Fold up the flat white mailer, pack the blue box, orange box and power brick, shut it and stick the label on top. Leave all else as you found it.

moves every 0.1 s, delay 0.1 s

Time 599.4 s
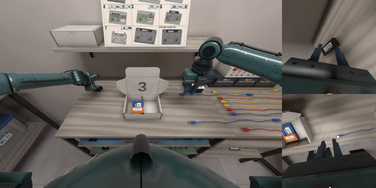C545 R558583333500600500600500500023e615537285 L415607382491572569528568432045e386535287 E500545

L478505531506515508500e509504509
L480504529506513507500e510506510
L488502518504508505500e506505506
hold
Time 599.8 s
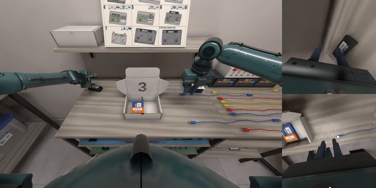C545 R558583333500600500600500500023e615537285 L404609396498565576502576435045e390537291 E500545

hold
hold
L501510498500501500500
L501520496500502500500
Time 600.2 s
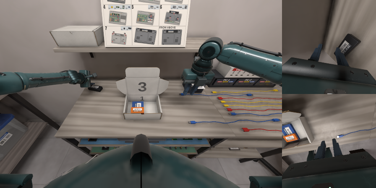C545 R558583333500600500600500500023e615537285 L404609397499564577501577436045e390538291 E500545

L501522497500502499500
L501517499500501499506
L502510497498503500500
L502511492494506501500
